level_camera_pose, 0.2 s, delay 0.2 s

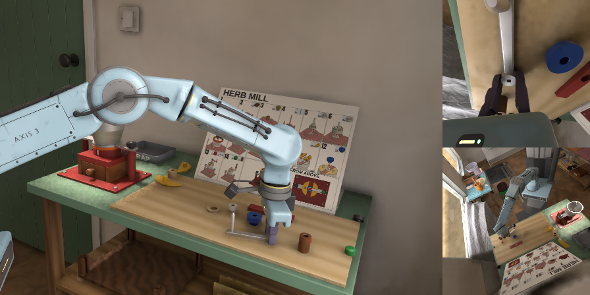R 136 406 696, 0 100 0, -6 0 100, 23. Base. Camera 429, 2 30 95, 100 -7 0
R534601424500600500494500600023 B500500500

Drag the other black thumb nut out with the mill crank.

R534599424500600500494500600000
